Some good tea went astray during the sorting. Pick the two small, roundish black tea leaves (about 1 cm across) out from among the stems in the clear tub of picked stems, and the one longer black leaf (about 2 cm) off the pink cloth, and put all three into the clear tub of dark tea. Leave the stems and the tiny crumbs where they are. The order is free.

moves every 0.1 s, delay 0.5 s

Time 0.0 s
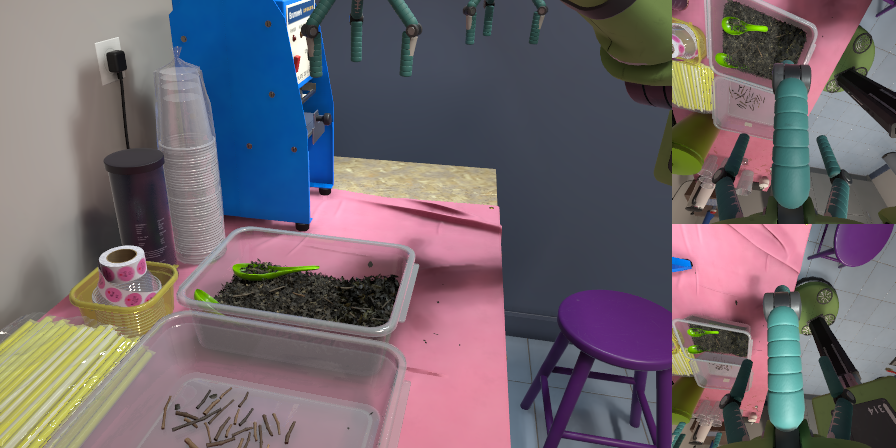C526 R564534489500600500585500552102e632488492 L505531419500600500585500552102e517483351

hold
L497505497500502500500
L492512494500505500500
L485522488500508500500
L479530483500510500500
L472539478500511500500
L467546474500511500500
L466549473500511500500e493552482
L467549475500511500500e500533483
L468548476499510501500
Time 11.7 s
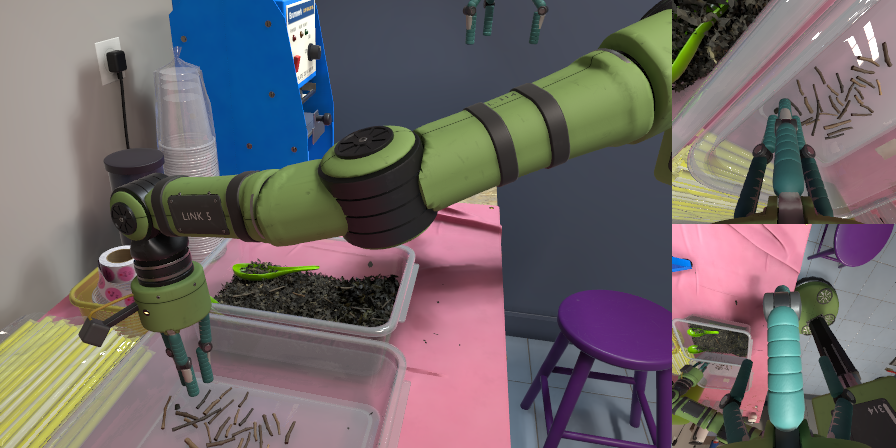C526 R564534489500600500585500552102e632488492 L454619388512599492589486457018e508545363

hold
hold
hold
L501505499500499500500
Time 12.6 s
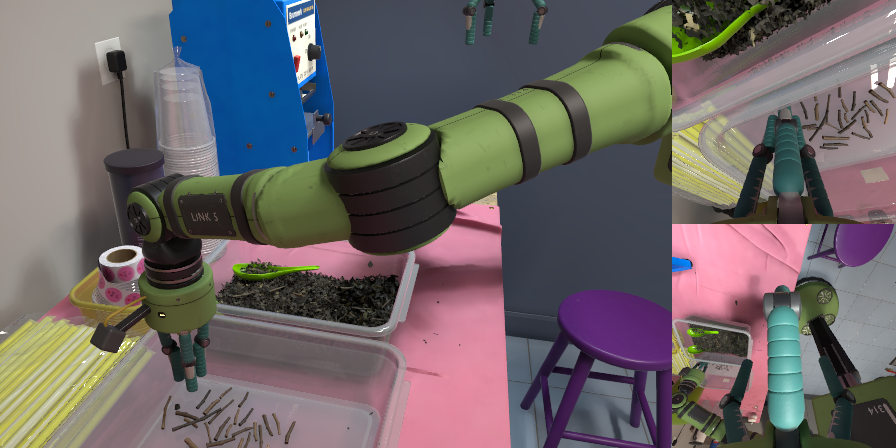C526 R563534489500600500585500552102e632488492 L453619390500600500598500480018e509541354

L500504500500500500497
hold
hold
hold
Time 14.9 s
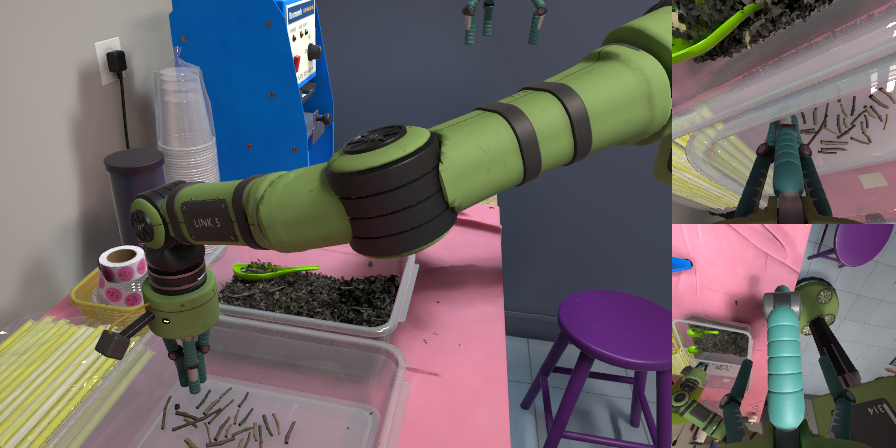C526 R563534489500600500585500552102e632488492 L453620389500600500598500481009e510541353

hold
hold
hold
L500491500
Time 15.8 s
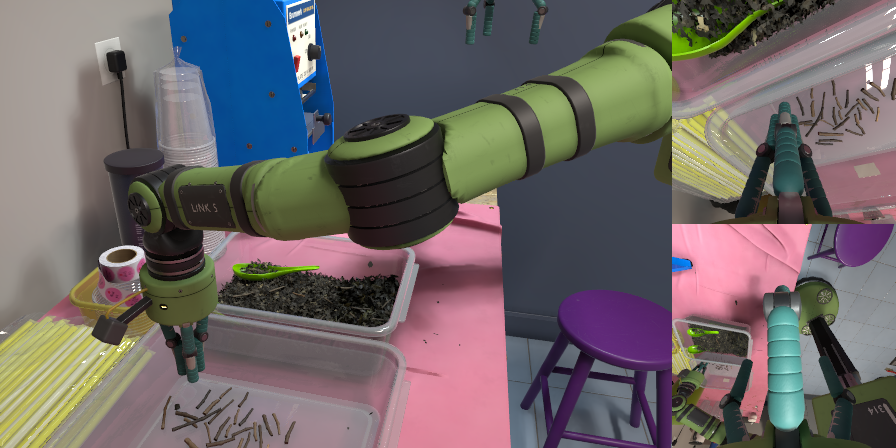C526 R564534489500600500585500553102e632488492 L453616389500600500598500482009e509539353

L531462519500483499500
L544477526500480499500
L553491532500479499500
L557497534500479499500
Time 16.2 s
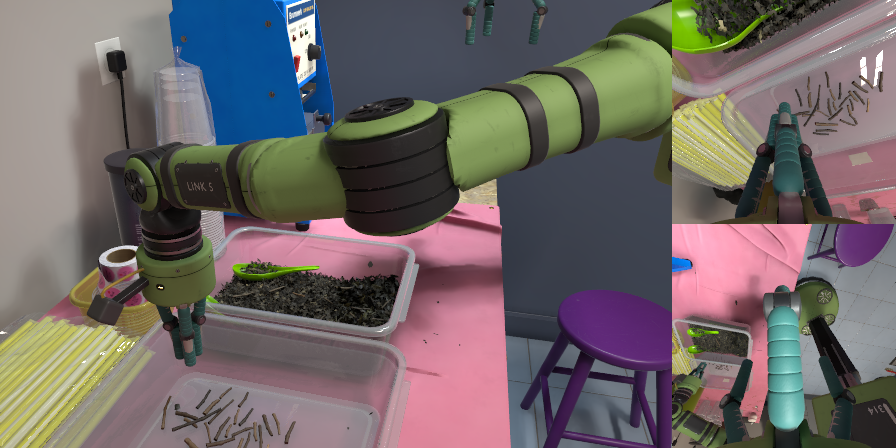C526 R563534489500600500585500552102e632488492 L453608389499600500598501482009e509534350

L558500535500479499500
L558500534501479500500
L558501534501479500500
L556503534501479500500
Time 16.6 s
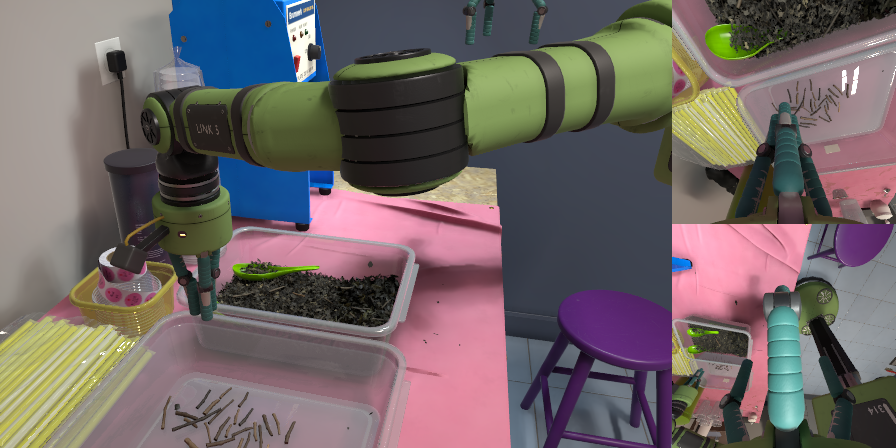C526 R563534489500600500585500552102e632488492 L459595393499600500600501494009e510524346

L550514531500479499500
L540527525500479499500e497531512
L526538516500482499500
L514542509500485500500
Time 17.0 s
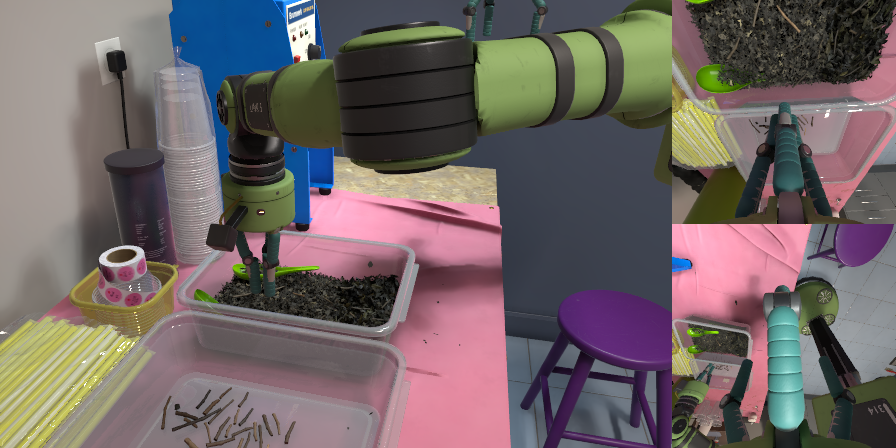C526 R563534489500600500585500552102e632488492 L478594404500600499598500519009e510521345

L506538504
L502531501
L501520500
hold
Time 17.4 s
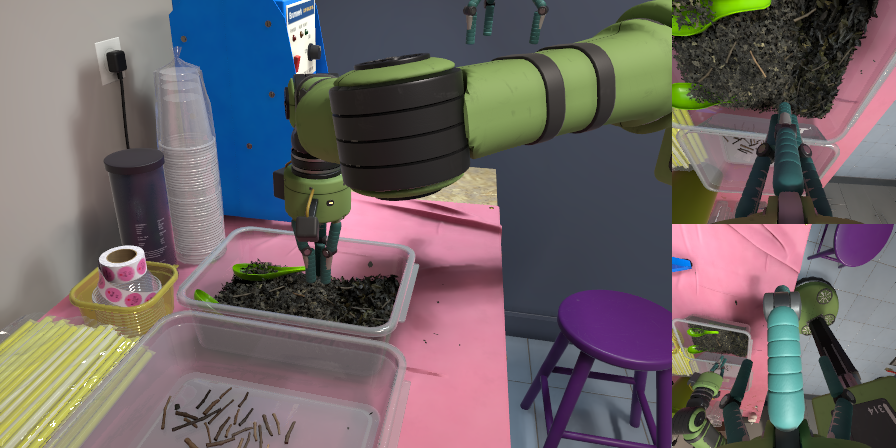C526 R564534489500600500585500553102e632488492 L494597414500600500592500540009e509528347

hold
hold
hold
hold
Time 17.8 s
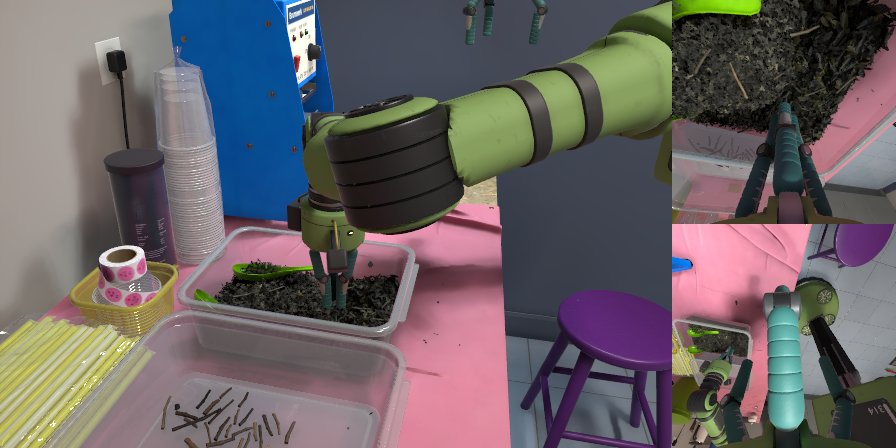C526 R563534489500600500585500552102e632488492 L498609416500600499586500551009e509535350

hold
hold
L500500500500500500517
hold
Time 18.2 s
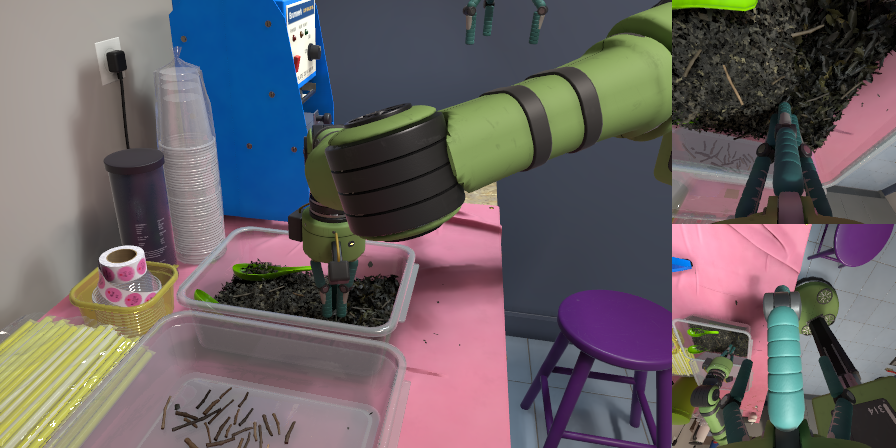C526 R564534489500600500585500552102e632488492 L498612416500600499586500552009e510536350

hold
hold
hold
hold
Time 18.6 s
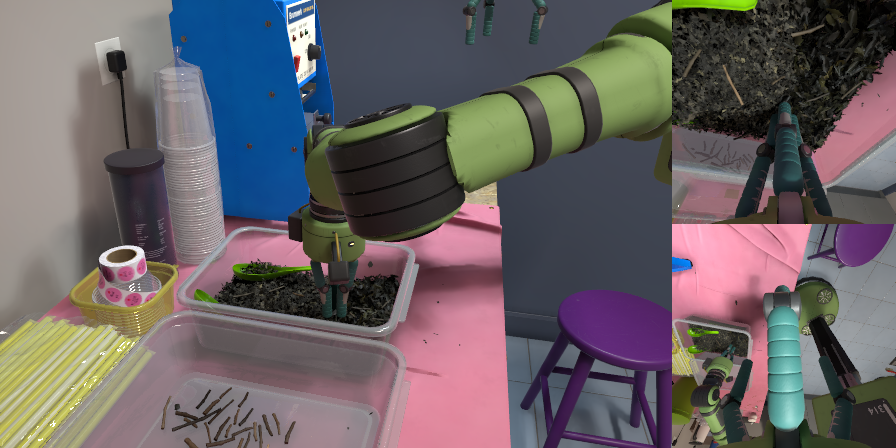C526 R563534489500600500585500552102e632488492 L498612416500600499586500552009e510536350

hold
hold
L500492500502495499481
L500483500503491498500
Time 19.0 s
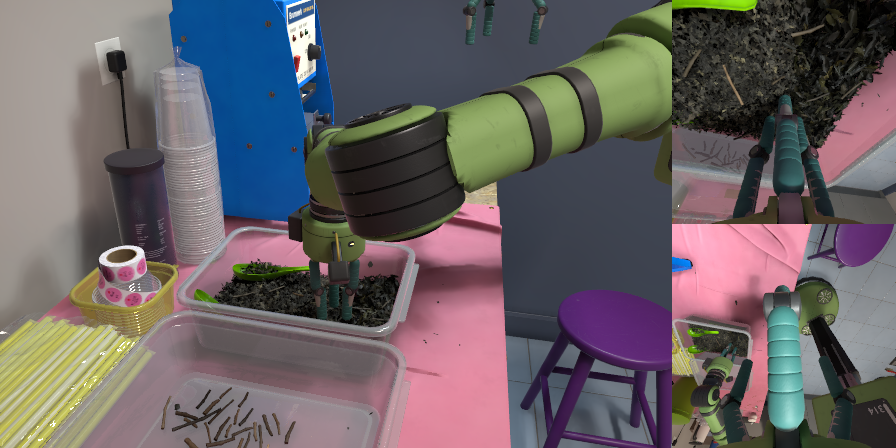C526 R564534489500600500585500552102e632488492 L498612416500600499586500552026e510536350

L500471500504487497500
L498462499504485497500
L489457492504485497500
L476457482504485497500
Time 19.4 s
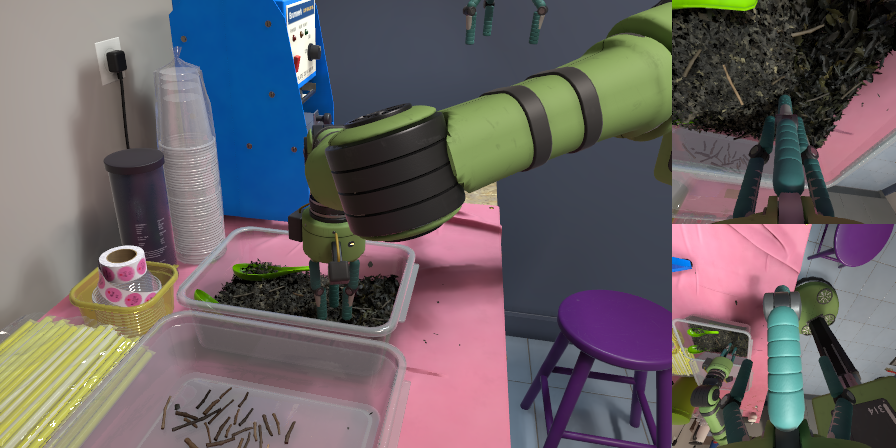C526 R563534489500600500585500552102e632488492 L498612416500600499586500552026e510536350

L462469470504485496500
L450481462505485496500
L443492456505485496500
L440497454504485497500
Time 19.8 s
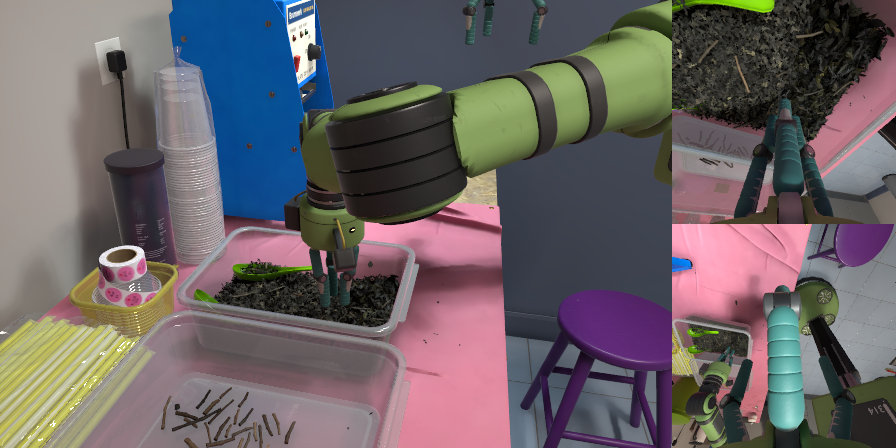C526 R563534489500600500585500552102e632488492 L498607416502600503580497559017e509530348

L438499453504485498500
L439500453504485498500
L439503453504485498500
L442511457504485497500
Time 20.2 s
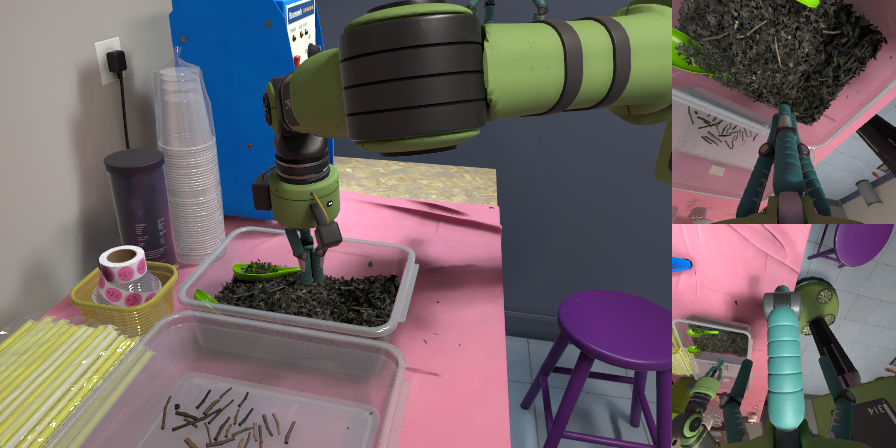C526 R564534489500600500585500552102e632488492 L489594409505600508568491573004e511516343

L453528469504485497500
L467545482504484497500
L481555494504485497500
L489554501503485498500
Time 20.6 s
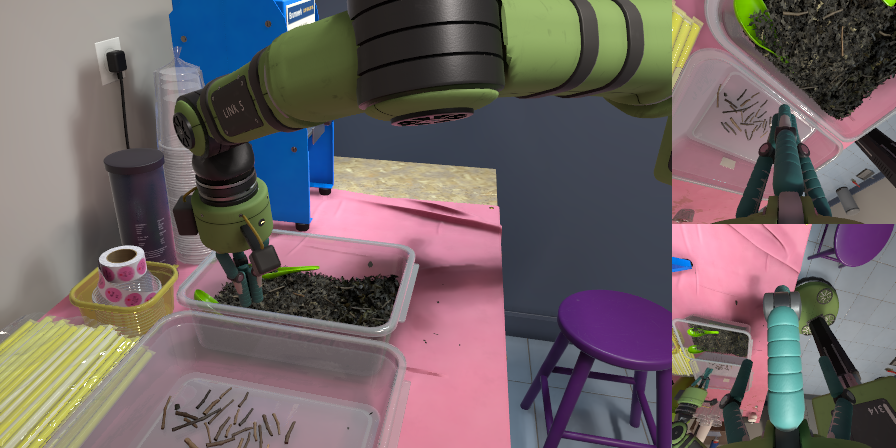C526 R564534489500600500585500552102e632488492 L470594395507599514555485582004e512512341

L494546503502489499500
L497535503
L499522502
L499512501
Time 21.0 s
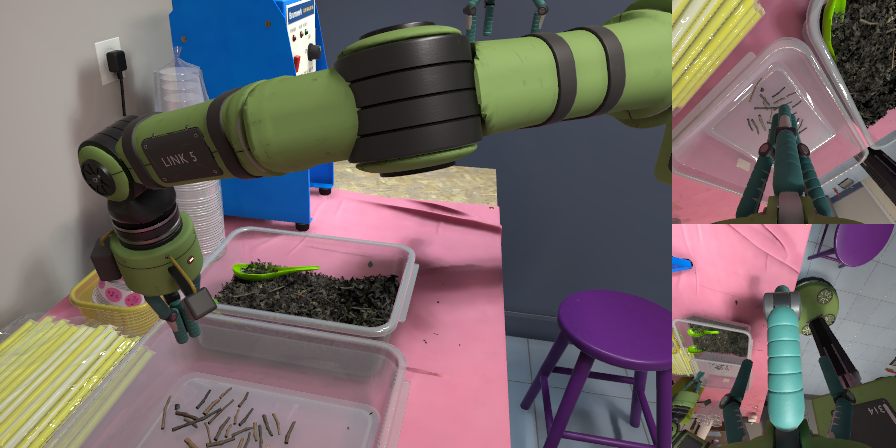C526 R563534489500600500585500552102e633488493 L454600384508598520541479589004e510523345

hold
hold
hold
hold
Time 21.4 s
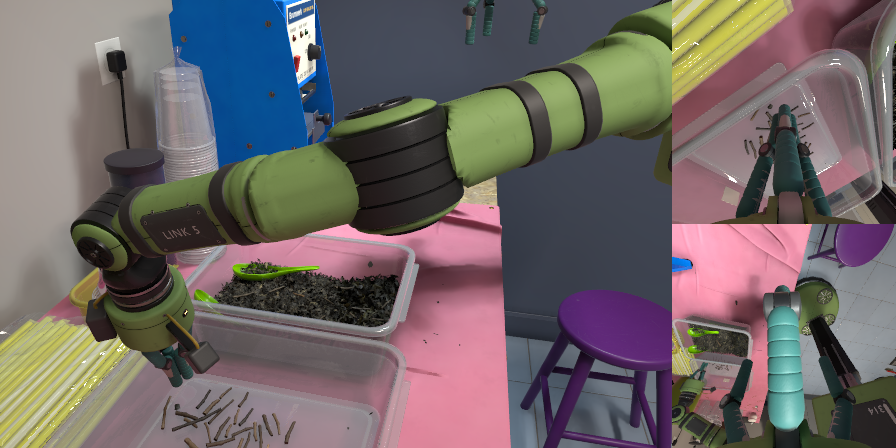C526 R563534489500600500585500552102e632488492 L451615384507597524528475593004e509535350

hold
hold
hold
L500504500
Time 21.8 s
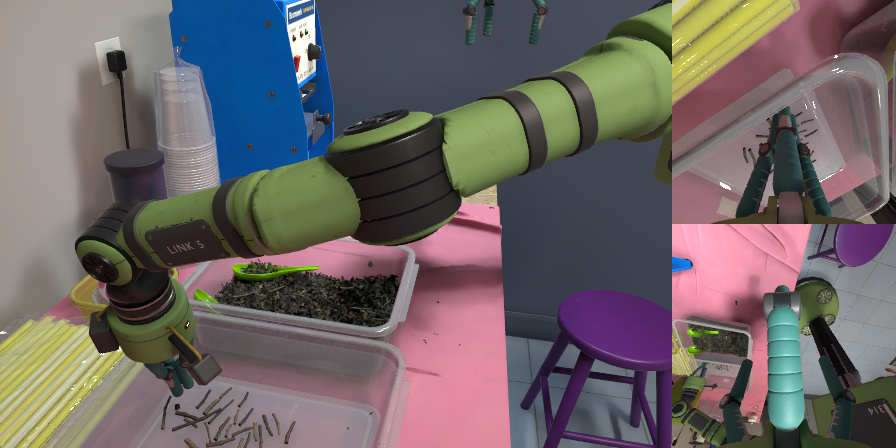C526 R564534489500600500585500552102e632488492 L451618385507597524528475593004e509538352

L500508500
L500511500
L500511500
L500508500
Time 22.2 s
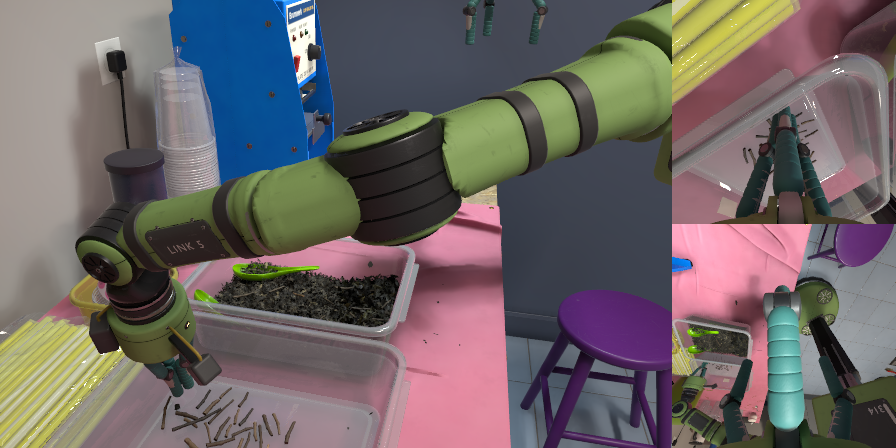C526 R563534489500600500585500552102e632488492 L451618385507597524528475593004e509538352

L500505500
hold
hold
hold
